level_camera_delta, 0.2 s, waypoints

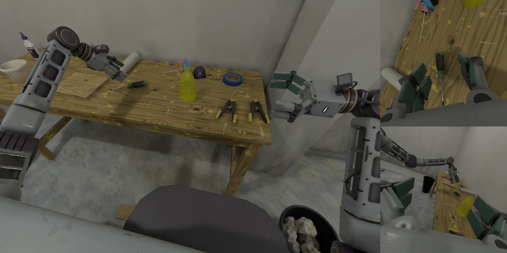R 223 261 357, -95 7 29, 29 -7 96, 112. L -334 388 701, 48 75 44, 40 26 -88, 66. Camera 1310, 0 74 67, 100 0 0

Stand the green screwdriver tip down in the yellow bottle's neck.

R500500500500500500500 L512520531494507512500
